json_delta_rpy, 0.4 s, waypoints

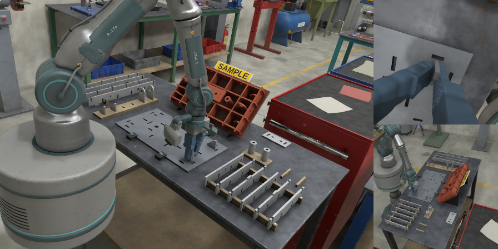R 348 -279 25, 0 0 -100, -97 26 0, 5. Base. Camera -545 -656 692, 80 36 -49, 47 -88 12

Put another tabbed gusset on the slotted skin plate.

{"arm": {"position": {"x": 0.4, "y": 0.5, "z": -8.0}, "grip": 0.00}, "base": {"forward": 0.0, "left": 0.2, "turn_left": 0.0}}
